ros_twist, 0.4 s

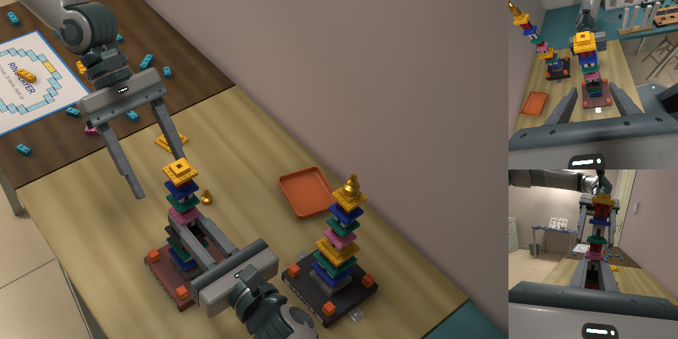R 497 -102 909, 12 99 0, 99 -12 0, 22. L 504 -43 945, -9 -70 -71, -99 13 -1, 75. Camera 170 -571 1674, 47 46 -75, 71 -70 2

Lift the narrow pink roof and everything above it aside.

right_twist: {linear: {x: 0.000, y: 0.000, z: 0.094}, angular: {x: 0.00, y: 0.00, z: 0.00}}
right_gripper: {position: 0.013}
left_twist: {linear: {x: 0.001, y: 0.002, z: 0.000}, angular: {x: 0.00, y: 0.00, z: 0.00}}
left_gripper: {position: 0.078}
